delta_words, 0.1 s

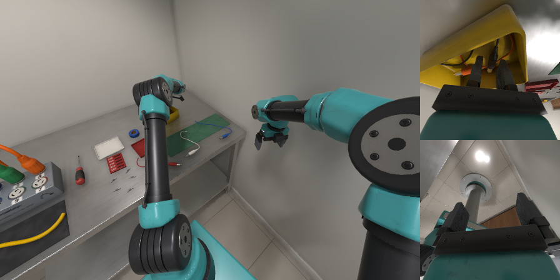R 259 500 463, 0 100 0, 99 0 16, 94. L -288 606 846, -17 98 -10, 24 -6 -97, 29. Camera 650, 0 72 70, 100 0 0

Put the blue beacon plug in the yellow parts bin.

L right 2 up 3 tipaway 0
